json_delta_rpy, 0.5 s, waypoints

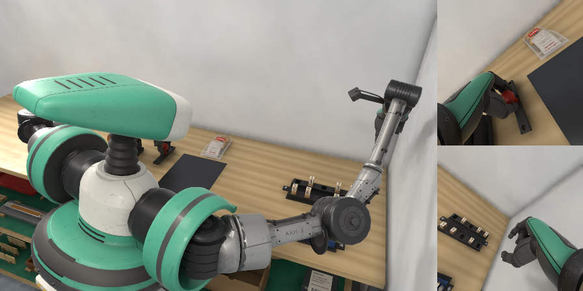R 671 -355 294, 3 -1 -100, 96 28 2, 20, tips 15 23 124, 16 72 125, 6 44 74, -10 40 66, -22 39 60. L 544 380 36, 5 2 -100, -96 -27 -5, 11, tips 15 -30 124, 21 -58 126, 4 -55 125, -12 -50 122, -28 -53 109. Base. Camera -299 -538 807, 68 52 -52, 62 -79 2

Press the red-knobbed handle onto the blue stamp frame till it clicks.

{"right": {"position": {"x": -0.2, "y": -0.1, "z": 0.2}, "thumb": {"thumb_x": 0.2, "thumb_y": 0.3, "thumb_z": 0.0}, "index": {"index_x": -0.1, "index_y": -0.3, "index_z": 0.0}, "middle": {"middle_x": -0.1, "middle_y": 0.3, "middle_z": 0.0}, "ring": {"ring_x": -0.1, "ring_y": 0.1, "ring_z": -0.7}, "little": {"little_x": 0.5, "little_y": 0.5, "little_z": -0.3}}, "left": {"position": {"x": -1.9, "y": -45.0, "z": 70.3}, "rotation": {"roll": -0.4, "pitch": 0.2, "yaw": -5.2}, "grip": 0.00, "thumb": {"thumb_x": 0.6, "thumb_y": -6.9, "thumb_z": -1.9}, "index": {"index_x": -0.8, "index_y": 5.8, "index_z": -1.8}, "middle": {"middle_x": 0.0, "middle_y": 2.1, "middle_z": -1.0}, "ring": {"ring_x": 0.0, "ring_y": -0.1, "ring_z": 0.0}, "little": {"little_x": 0.2, "little_y": -0.3, "little_z": 0.0}}, "base": {"forward": 0.2, "left": -0.2, "turn_left": 0.0}}
